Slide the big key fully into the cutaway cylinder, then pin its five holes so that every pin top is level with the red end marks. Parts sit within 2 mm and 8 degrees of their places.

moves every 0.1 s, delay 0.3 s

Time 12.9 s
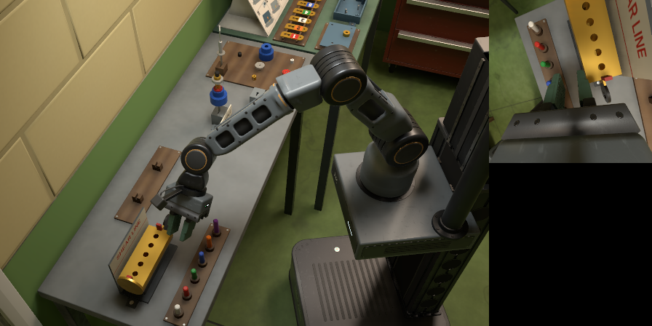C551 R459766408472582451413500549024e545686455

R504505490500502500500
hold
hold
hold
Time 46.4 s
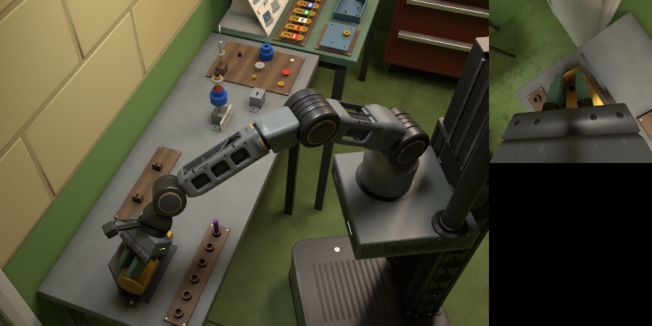C551 R432765387451573453430500572019e531705443

R547490508503492497500
R549498508503492497500
R547499508503492497500
R537500507503494497500
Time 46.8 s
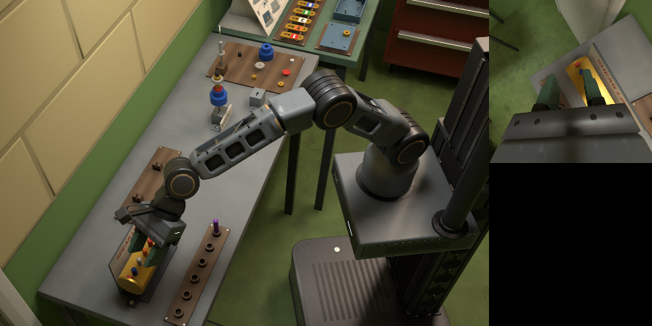C551 R441754389455575451426500568041e539695446

R525500505502496498500
R512501502
hold
hold
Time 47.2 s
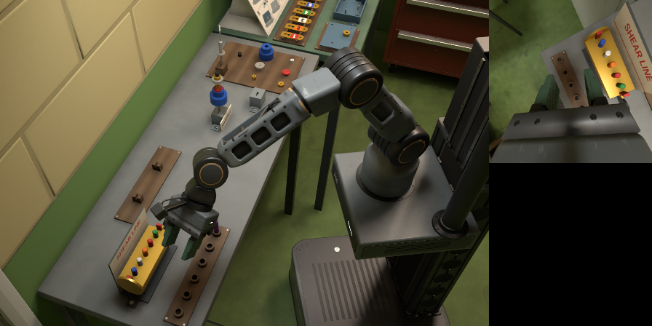C551 R461753393463579450419500559045e551684450

hold
hold
R500500500500499500500
hold
R500500501500500500500
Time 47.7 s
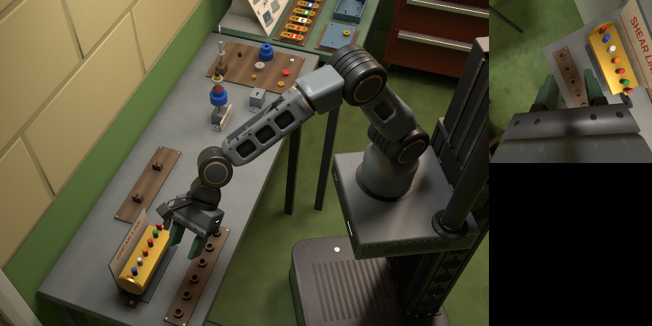C551 R463753393464579450419500558045e552683451

hold
hold
hold
hold
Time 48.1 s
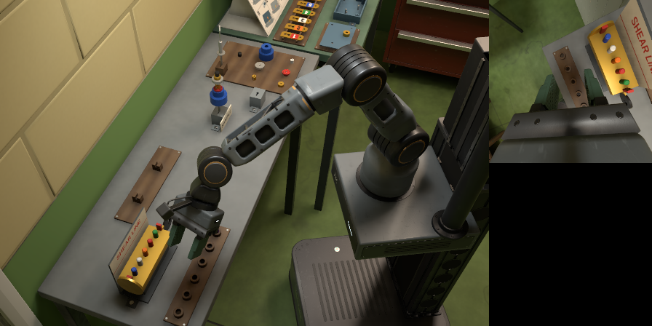C551 R463753393465579450418500558045e552683451

hold
hold
hold
hold
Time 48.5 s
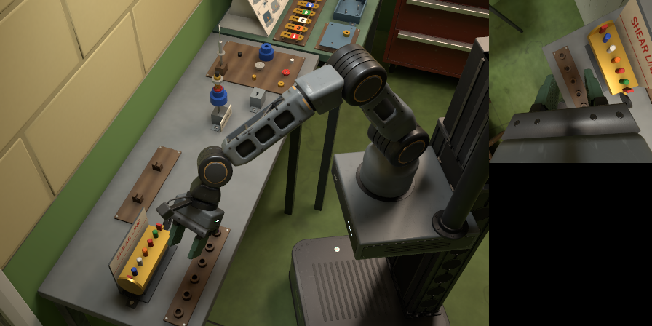C551 R463753393465579450419500558045e552683451

hold
hold
hold
hold
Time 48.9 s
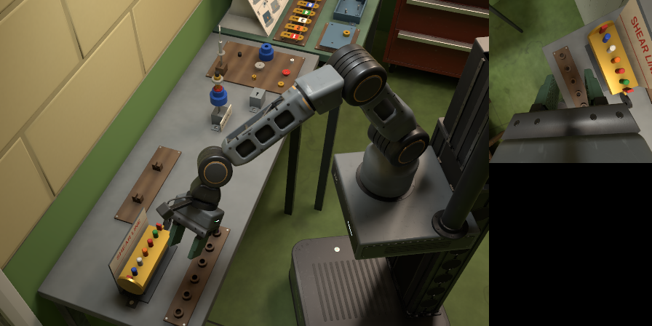C551 R463753393465579450419500558045e552683451

done
